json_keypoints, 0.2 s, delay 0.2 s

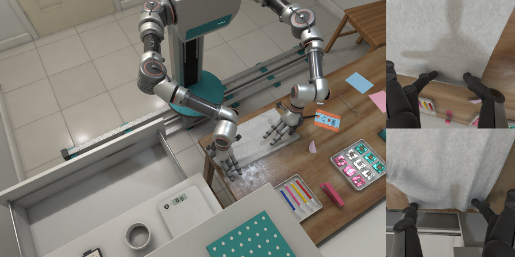R 718 -285 768, 2 0 -100, 99 17 2, 109, tips 0 -76 144, 23 102 129, 0 50 147, -23 102 129. L 759 41 775, 24 -19 -95, 4 98 -19, 50, tips 0 35 145, 23 -103 129, 0 -33 147, -23 -102 129. Base. Camera 1056 -612 1857, -43 24 -87, 48 88 1
{"right": {"points": [715.1, -284.9, 887.6, 654.6, -295.6, 766.1, 781.3, -273.6, 769.2], "thumb": [0.0, -76.3, 144.5], "index": [23.0, 102.4, 129.2], "middle": [0.0, 49.9, 147.3], "ring": [-23.0, 102.5, 129.1]}, "left": {"points": [730.8, 63.5, 889.4, 760.7, 75.2, 768.6, 758.1, 6.4, 781.6], "thumb": [0.0, 34.6, 145.0], "index": [23.0, -102.5, 129.0], "middle": [0.0, -33.2, 146.6], "ring": [-23.0, -102.4, 129.1]}, "base": [0.0, 0.0, 0.000]}

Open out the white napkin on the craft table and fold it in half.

{"right": {"points": [717.3, -285.4, 882.5, 657.8, -295.5, 761.7, 779.9, -274.4, 763.3], "thumb": [0.0, -75.6, 144.8], "index": [23.0, 102.7, 129.0], "middle": [0.0, 46.3, 146.8], "ring": [-23.0, 103.4, 128.2]}, "left": {"points": [731.7, 63.6, 886.0, 761.6, 74.8, 765.1, 758.9, 5.6, 778.6], "thumb": [0.0, 35.2, 144.8], "index": [23.0, -102.8, 128.8], "middle": [0.0, -33.4, 146.2], "ring": [-23.0, -102.7, 128.8]}}
